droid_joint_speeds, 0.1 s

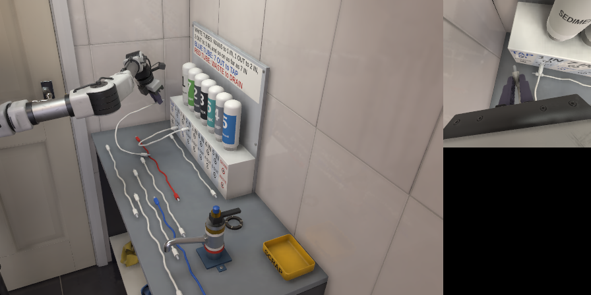R joints 17 99 -93 82 80 -68 45, 870 280 159, 42 19 -89, 40 -92 0, 12. Torso joints 647. Base. Camera 421 -1169 856, 40 75 -52, 90 -44 5

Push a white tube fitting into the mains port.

[-0.34, -0.23, -0.38, -0.29, -0.44, -0.03, 1.15, 1.00, -0.007, 0.000, 0.000, 0.00]
